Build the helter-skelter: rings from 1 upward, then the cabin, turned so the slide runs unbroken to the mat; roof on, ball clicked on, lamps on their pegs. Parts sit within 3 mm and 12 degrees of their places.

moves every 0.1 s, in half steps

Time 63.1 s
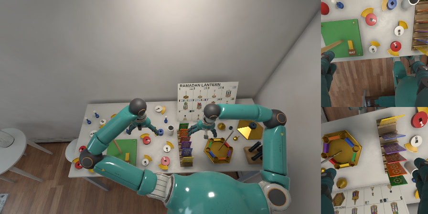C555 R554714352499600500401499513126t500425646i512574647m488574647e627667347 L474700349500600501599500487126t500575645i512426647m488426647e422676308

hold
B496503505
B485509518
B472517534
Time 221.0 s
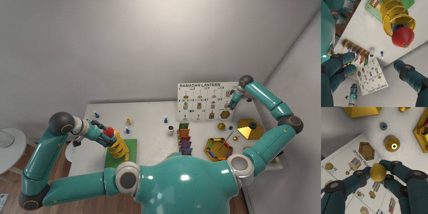C555 R613727409500600502447501415002t500490644i512515646m488504645e645669341 L438669332532591526439499579064t500541645i512460646m488460647e385664271

R391440458500474502500
R390438459498476501500
R390438459498476501500
R390438459500476500500e463474536
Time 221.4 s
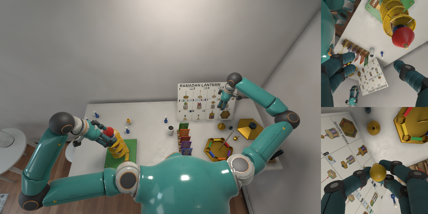C555 R589713401499600501464501407002t500490644i512515646m488504645e640666346 L438669332532591526439499579064t500541645i512460646m488460647e385664271

R391438458500474500500
R391438458498474501500t500507497i500487495m500502501
R392438460498476501500
R392440460500476500500
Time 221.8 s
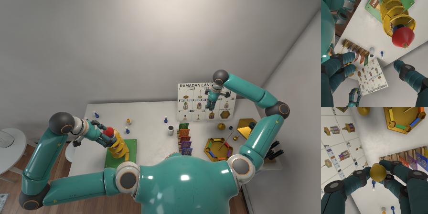C555 R565700392498600501482501402003t500490644i512515646m488505645e629661356 L438669331532591526439499579064t500541645i512460646m488460647e385665271

R393440458500474500500e424464542
R391438458498474501500e419440528
R393438458498476501500e412440524
R392438460500476500500e408438515 Le501498496
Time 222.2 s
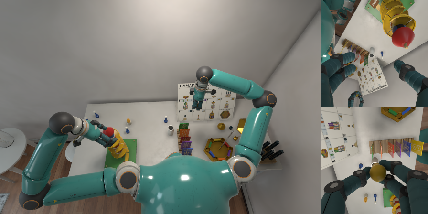C555 R541686383498600500501500400003t500490644i512515646m488505645e611650363 L438669331532591526439499579064t500541645i512460646m488460647e385665271

R394444460500476500500e408442507
R398442461500478502500e409448501
R419454468500482502500
R442466478500486500500
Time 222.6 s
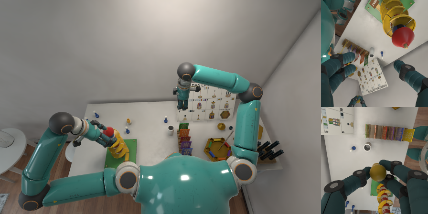C555 R520674375498600500517500401003t500490644i512515646m488505645e592639364 L438669331532591526439499579064t500541645i512460646m488460647e385664271

R470484489500492500500m500502501
hold
hold
hold
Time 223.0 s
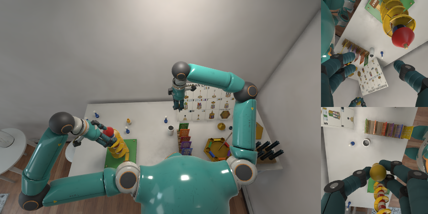C555 R517672373498600500521500402003t500490644i512515646m488505645e587638364 L438669332532591526439499579064t500541645i512460646m488460647e385664271

hold
hold
hold
B499503500
B498507500
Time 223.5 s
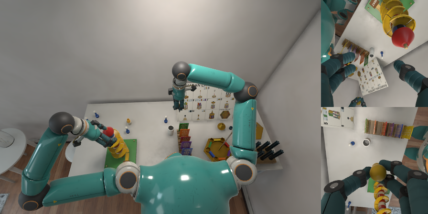C555 R516673373498600500520500402003t500490644i512515646m488505645e587638364 L438669331532591526439499579064t500541645i512460646m488460647e384664271

B498511500
B497514500
B496518500
B495521500
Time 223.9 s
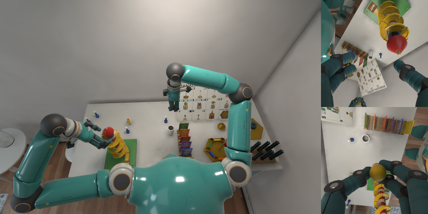C555 R510673372498600500521500402003t500490644i512515646m488505645e581638362 L431669330532591526439499579064t500541645i512460646m488460647e379664269

B494524500
B493527499
B493529499
B493531500
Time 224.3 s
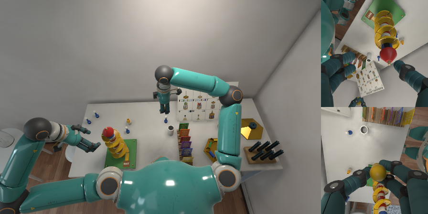C555 R498672368498600500520500402003t500490644i512515646m488505645e570638359 L420669326532591526439499579064t500541645i512460646m488460647e367664266

B492534500
B492536500
B491537499
B491538499
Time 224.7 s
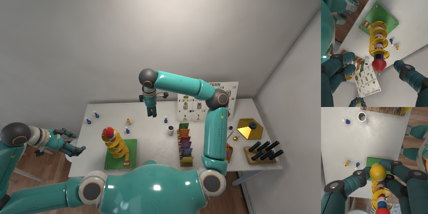C555 R482672364498600500520500402003t500490644i512515646m488505645e555638354 L404669322532591526439499579064t500541645i512460646m488460647e352664262

B491538500
B491539500
B491539500
B491539499
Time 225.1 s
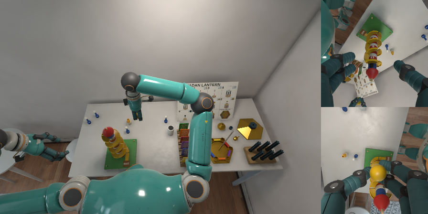C555 R466672359498600500520500402003t500490644i512515646m488505645e539638349 L387669317532591526439499579064t500541645i512460646m488460647e336664257

B491538500
B491537500
B491536500
B492534499
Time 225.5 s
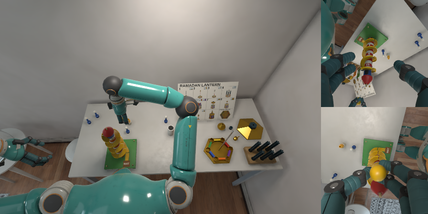C555 R450672354498600500520500402003t500490644i512515646m488505645e523638345 L372669313532591526439499580064t500541645i512460646m488460647e320664253

B492532499
B493530500
B494527500
B494525500
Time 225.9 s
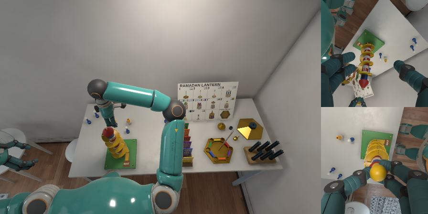C555 R438672351498600500520500402003t500490644i512515646m488505645e510638341 L359669309533591526439499580064t500541645i512460646m488460647e307664249

B495522500
B496518500
B497514500
B497511500
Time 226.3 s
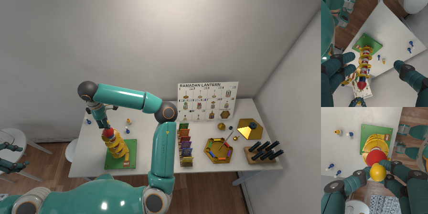C555 R431672349498600500520500402003t500490644i512515646m488505645e502638339 L352669307533591526439499580064t500541645i512460646m488460647e299664247

B498508500
B499505499
hold
hold
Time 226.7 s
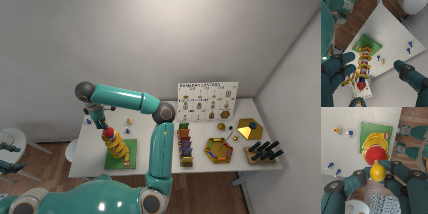C555 R429672348498600500520500402003t500490644i512515646m488505645e500638338 L350669307533591526440499580064t500541645i512460646m488460647e296664247

hold
hold
hold
hold
